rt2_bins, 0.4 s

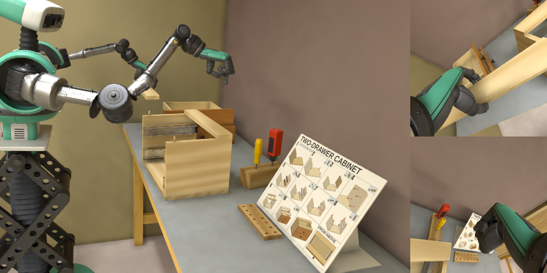R 675 -232 431, 32 -9 -94, 92 -23 33, 0, tips 21 44 81, 18 48 125, 6 44 74, -10 40 66, -22 39 60. L 482 363 298, 0 1 -100, -100 -3 0, 55, tips 15 -12 124, 24 -82 125, 6 -82 125, -10 -43 56, -22 -42 51. Base. Camera 203 -1506 646, 29 91 -30, 96 -29 5

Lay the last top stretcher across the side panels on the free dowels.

0 128 128 128 128 128 128 255 128 128 128 128 128 128 128 128 128 128 128 128 128 128 128 127 53 129 127 129 130 149 128 128 128 128 128 128 128 128 128 128 128 128 128 128 128 128 128 128
